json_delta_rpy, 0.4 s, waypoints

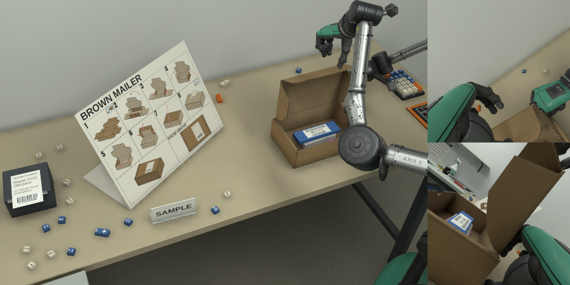R 584 -96 49, 29 50 -82, 42 70 58, 44, tips 15 17 124, 24 76 125, 7 77 125, -10 40 66, -21 39 60. L 566 -42 269, -2 1 -100, -89 45 2, 48, tips 15 -15 124, 23 -79 125, 6 -78 125, -10 -41 66, -22 -39 59. Base. Camera 101 1078 1089, 44 -56 -70, -78 -62 0

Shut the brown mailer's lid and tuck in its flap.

{"right": {"position": {"x": 0.3, "y": 0.0, "z": 0.5}, "rotation": {"roll": 0.1, "pitch": -0.2, "yaw": -0.7}, "thumb": {"thumb_x": -0.1, "thumb_y": 0.6, "thumb_z": 0.2}, "index": {"index_x": -0.7, "index_y": -0.1, "index_z": 0.0}, "middle": {"middle_x": 0.0, "middle_y": 0.1, "middle_z": 0.0}, "ring": {"ring_x": 0.2, "ring_y": 0.1, "ring_z": 0.4}, "little": {"little_x": 0.8, "little_y": 0.0, "little_z": -0.4}}, "left": {"position": {"x": 6.5, "y": -2.7, "z": -6.6}, "rotation": {"roll": -0.7, "pitch": -0.9, "yaw": 0.2}, "thumb": {"thumb_x": 0.1, "thumb_y": -0.6, "thumb_z": 0.0}, "index": {"index_x": 0.0, "index_y": -0.1, "index_z": 0.0}, "middle": {"middle_x": 0.0, "middle_y": -0.1, "middle_z": 0.0}, "ring": {"ring_x": -0.1, "ring_y": 0.0, "ring_z": -0.7}, "little": {"little_x": 0.4, "little_y": 0.1, "little_z": -0.2}}, "base": {"forward": 0.2, "left": -0.4, "turn_left": 0.0}}
